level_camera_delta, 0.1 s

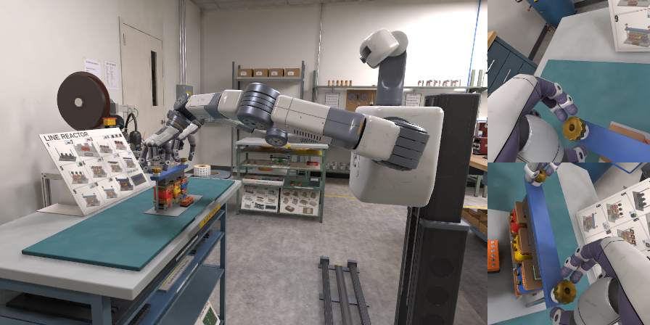R -230 196 1171, 0 100 0, -77 0 -64, 38, tips 15 20 124, 24 73 125, 6 74 125, -10 40 66, -21 39 60. L -277 195 964, 0 100 0, 82 0 57, 38, tips 15 -20 124, 24 -73 125, 6 -73 125, -10 -40 66, -22 -40 59. Base. Camera 1223, 0 18 98, 100 -2 0

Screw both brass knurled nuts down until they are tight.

R499500501500500500483t500512500i500489500m500488500l500500500 L500500501500500500485t500489500i500510500m500511500r500500500l500500500 B500500500
